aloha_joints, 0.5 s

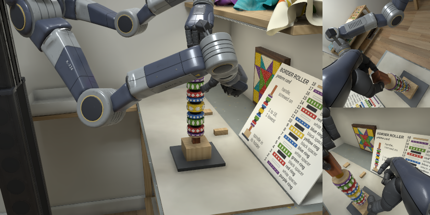R joints 45 49 -23 66 75 -99 -11, 538 -281 270, -24 67 -70, 94 34 0, 38, tips 15 10 114, 15 83 115, 6 43 74, -10 40 66, -22 39 59. L joints -32 82 0 30 38 -104 -72, 499 -189 350, 0 0 -100, 44 90 0, 14, tips 15 -25 124, 15 -65 126, 7 -45 63, -10 -42 56, -22 -41 51. Torso joints 648. Base. Camera 290 -1111 544, 10 93 -35, 99 -13 -5
[-0.560, 1.431, -0.006, 0.528, 0.671, -1.813, -1.255, 0.15, 0.015, -0.025, 0.124, 0.015, -0.065, 0.126, 0.007, -0.045, 0.063, -0.010, -0.042, 0.056, -0.022, -0.041, 0.051, 0.779, 0.863, -0.394, 1.144, 1.307, -1.722, -0.184, 0.39, 0.015, 0.010, 0.114, 0.015, 0.083, 0.115, 0.006, 0.043, 0.074, -0.010, 0.040, 0.066, -0.022, 0.039, 0.059, 0.648, 0.000, 0.000, 0.000]

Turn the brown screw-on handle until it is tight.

[-0.641, 1.144, -0.011, 1.145, 0.299, -1.699, -0.369, 0.25, 0.016, -0.020, 0.124, 0.015, -0.075, 0.126, 0.006, -0.043, 0.070, -0.010, -0.041, 0.064, -0.021, -0.039, 0.057, 0.779, 0.863, -0.393, 1.143, 1.308, -1.722, -0.185, 0.39, 0.015, 0.011, 0.114, 0.015, 0.083, 0.115, 0.006, 0.043, 0.074, -0.010, 0.040, 0.066, -0.021, 0.038, 0.059, 0.648, 0.000, 0.000, 0.000]
